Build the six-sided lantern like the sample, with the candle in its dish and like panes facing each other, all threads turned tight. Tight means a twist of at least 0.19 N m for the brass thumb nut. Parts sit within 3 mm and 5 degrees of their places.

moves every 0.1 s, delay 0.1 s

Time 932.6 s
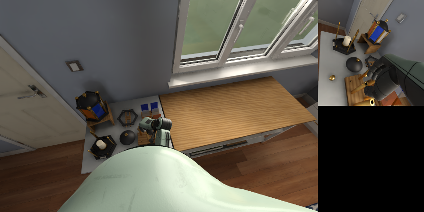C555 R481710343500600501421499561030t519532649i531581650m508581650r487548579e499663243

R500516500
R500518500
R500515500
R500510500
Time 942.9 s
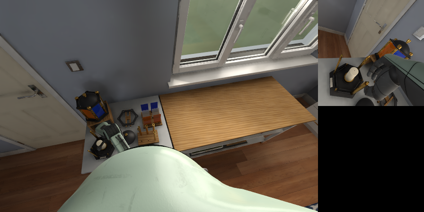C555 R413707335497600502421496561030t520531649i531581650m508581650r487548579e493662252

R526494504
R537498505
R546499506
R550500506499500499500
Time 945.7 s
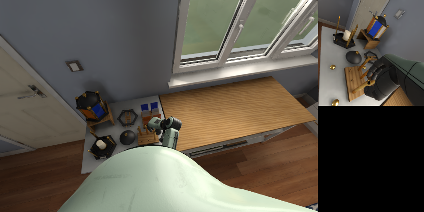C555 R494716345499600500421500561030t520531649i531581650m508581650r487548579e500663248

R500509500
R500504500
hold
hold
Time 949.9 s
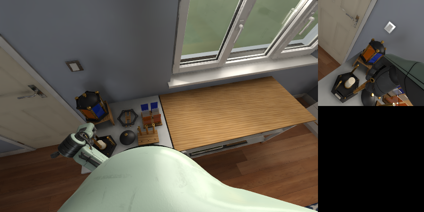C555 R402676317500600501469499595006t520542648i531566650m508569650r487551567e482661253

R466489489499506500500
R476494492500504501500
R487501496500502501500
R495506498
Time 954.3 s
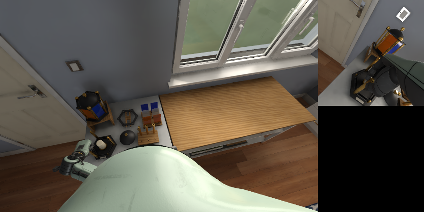C555 R384719312498600504478496598006t519542648i531566650m508569650r487552567e477660252

R500502500
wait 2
Rt500508498i499496499m500494498
Rt500502499i500499499m500498499
Rt500499500i500501500m500501500
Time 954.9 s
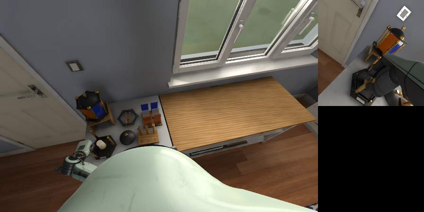C555 R384720312498600504478496598007t519542648i531566650m508569650r487552567e477660252

hold
Ri500501500m500501500
Rt500499500i500501500m500501500
Rt500497500i500504500m500503500
Rt500492500i500511500m500508500r500498504
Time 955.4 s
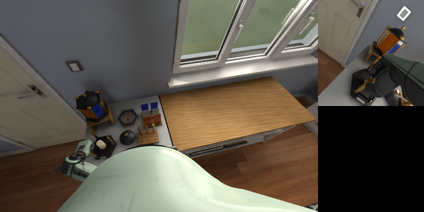C555 R384720312498600504478496598011t519540648i531568650m508571650r487552567e477660252

Rt500490500i500514500m500510500r500498506
Rt500493500i500510500m500507500r500499506
Rt500498500r500499507
Rr500499506
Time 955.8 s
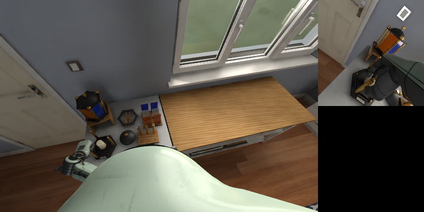C555 R384720312498600504478496598031t519530648i531581650m508581650r487550573e477660252

R500499500r500499505
R500494500r500499503
R500487500
R500479500
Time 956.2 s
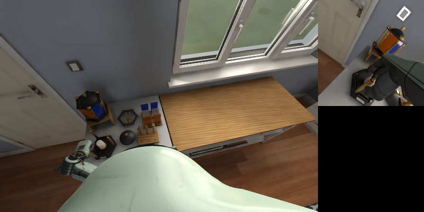C555 R384719312498600504478496598031t519531648i531581650m508581650r487549579e477660252

R501476500
R505481503
R512488507
R523494513
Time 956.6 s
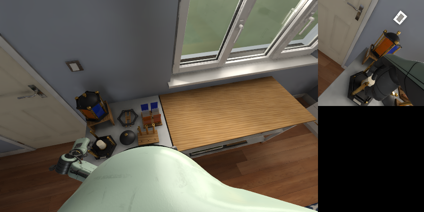C555 R385710312498600504478495598031t519531648i531581650m508581650r487548580e478660252

R533497518
R540498522499501499500
R545498525
R547497526
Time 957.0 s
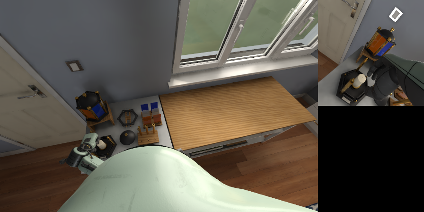C555 R401708321499600503479497598031t519531648i531581650m508581650r487548580e489662249

R547497526
R546497525500500499500
R546498525
R546498526500500500500
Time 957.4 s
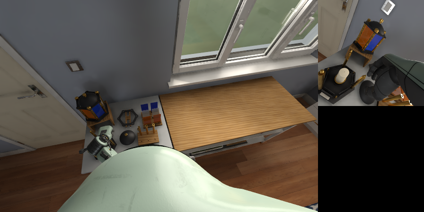C555 R419706331499600502479498598031t519531648i531581650m508581650r487548580e496663246

R547498526
R547497526500500499500
R546497525
R546497526500501499500
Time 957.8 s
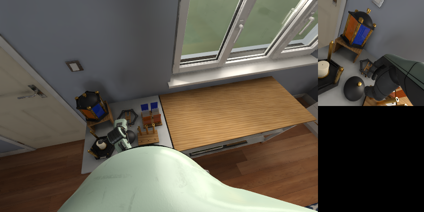C555 R443705343499600501478499598031t519531648i531581650m508581650r487548580e500663242

R544498525
R537499521500500499500
R529501516
R519508510
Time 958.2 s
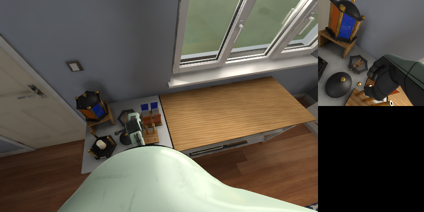C555 R459704352499600501478499598031t519531648i531581650m508581650r487548580e499663244

R510513505
R503512502
R500508500
hold
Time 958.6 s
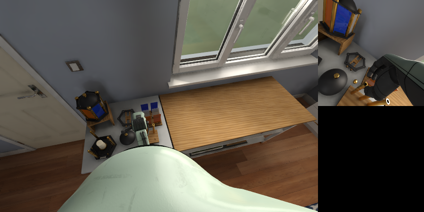C555 R465709355500600501478499598031t519531648i531581650m508581650r487548580e499663244

hold
R500500500
R500505500
R500510500
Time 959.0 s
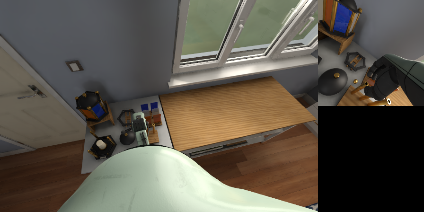C555 R465710355500600501478499598031t519531648i531581650m508581650r487548580e499663244

R500515500
R500518500
R500515500
R500510500
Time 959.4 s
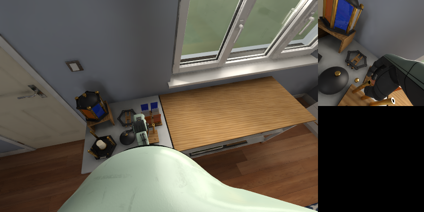C555 R465716355500600501478499598031t519531648i531581650m508581650r487548580e499663244

R500505500
hold
R500500500
Ri500498500m500498500
Rt500504501i500494500m500494500
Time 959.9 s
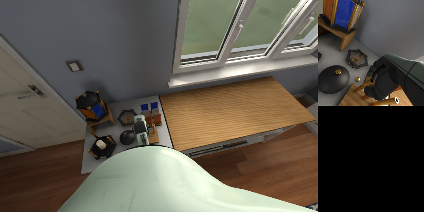C555 R465719355500600501478499598031t519531648i531581650m508581650r487548580e499663244

hold
Rt500504500i500494500m500494500
Rt500506500i500494500m500494500
Rt500506500i500494500m500494500
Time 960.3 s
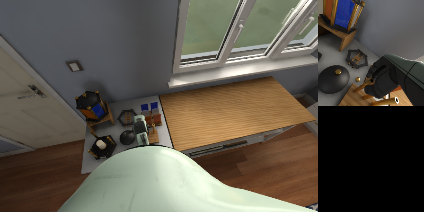C555 R465719355500600501478499598018t519536649i531573650m508573650r487548580e499663244

Rt500505500i500494500m500494500
Rt500506500i500494500m500494500
Rt500501500i500494500m500497500
Rt500504499i499498499m500498499
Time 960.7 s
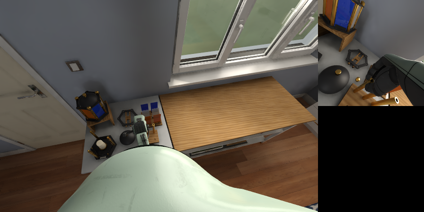C555 R465718356500600501478499598009t519540650i531567651m508568651r487548580e499663244

Rt501510497i499497498m500496497r500500498
Rt502516495i498495497m500494496r500500496
R500499500t502516495i498493498
R500494500i498493497m500493497r500500496
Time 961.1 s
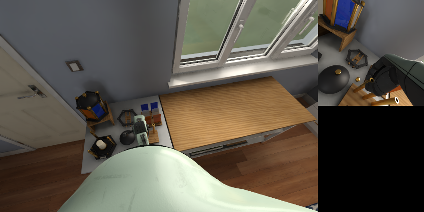C555 R465719355500600501478499598007t520542649i531567650m508568650r487548577e499663244

R499488500r500500497
R496481499t500513496r500500497
R491476499t500509497i499495498m500495498r500501497
R480476499t500511496i499494498r500501497
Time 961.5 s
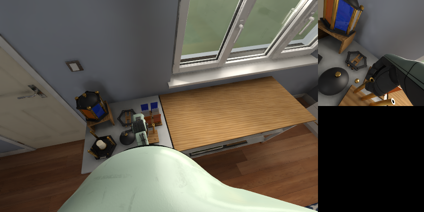C555 R463711355500600501479499598007t520542649i531568650m508568650r487548573e499663244

R468479498499500500500t500512496i499493498m499494497r500501497
R459478497t500514496m499493497r500501497
R455477497
R454478497r500501498
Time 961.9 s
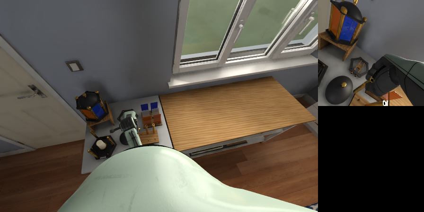C555 R446701354500600501479499598006t520542649i531567650m508568650r487550569e496662250

R454481497r500502499
R453490496
R452500496
R451509496
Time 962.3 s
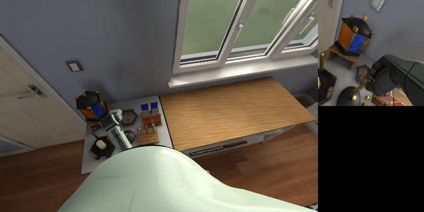C555 R428697353500600501479500598006t520542649i531568650m508568650r487552568e490661257

R450513497
R453514496
R457513496
R468512497
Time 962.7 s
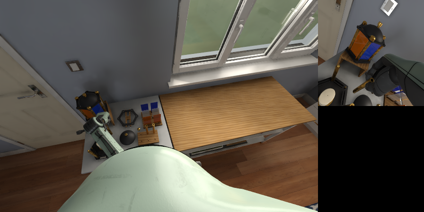C555 R404703351501600500479500598006t520542649i531568650m508568650r487552568e477658264

R480511499
R490510499
R496508500
R499508500
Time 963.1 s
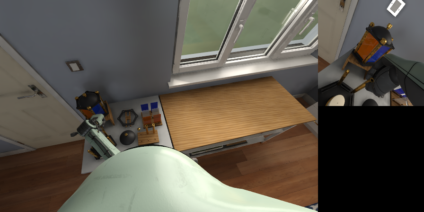C555 R398707351500600500479500598006t520542649i531568650m508568650r487552568e474657266

R500508500
R500505500
R500503500
hold
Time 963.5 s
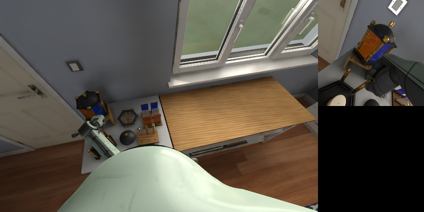C555 R398710351500600500479500598006t520542649i531568650m508568650r487552568e474657266

hold
R500500500
hold
hold
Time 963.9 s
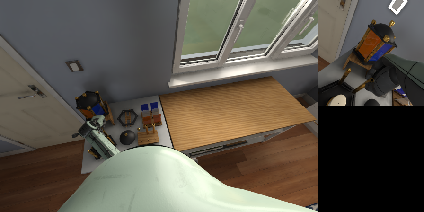C555 R398711351500600500479500598006t520542649i531568650m508568650r487552568e474657266

hold
R500500500501500500500
R500501499
R501502498502500500500
R501503498503500500500
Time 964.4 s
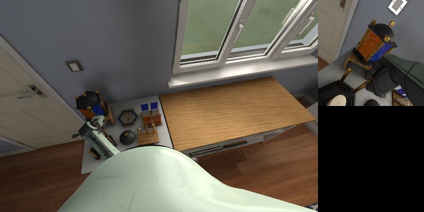C555 R398711351500600501479499598006t520542649i531568650m508568650r487552568e474657265

R500504498503500500500
R500505499
R500506500
R501506500
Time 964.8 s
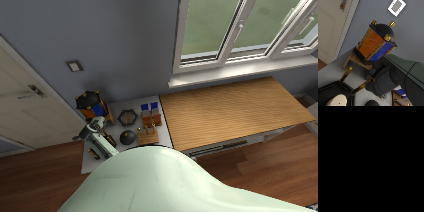C555 R398713350500600505479495598006t520542649i531568650m508568650r487552568e475658264

R501505500
R501505500
R500505500
R500505500
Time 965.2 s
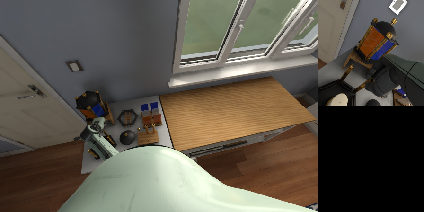C555 R398716350500600505479495598006t520542649i531568650m508568650r487552568e475658264

R500505500
R500505500
R500505500
R500504500
